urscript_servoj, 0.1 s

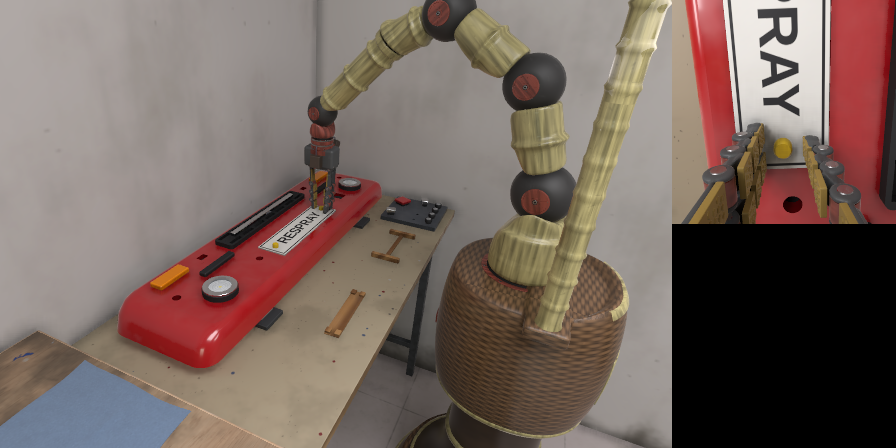R joints 11 18 31 85 -1 46 -101, 616 -118 919, 0 -1 -100, 100 1 0, 32. Torso joints 192. Base. Camera 69 958 1471, 37 -81 -46, -90 -43 3
servoj([0.1947, 0.3077, 0.5381, 1.4835, -0.0150, 0.8023, -1.7652])
rq_move(192)
set_torso([0.192])
set_base([0.000, 0.000, 0.0000])

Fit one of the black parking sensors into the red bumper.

servoj([0.1945, 0.3085, 0.5381, 1.4831, -0.0152, 0.8027, -1.7649])
rq_move(179)
set_base([0.000, 0.000, -0.0001])
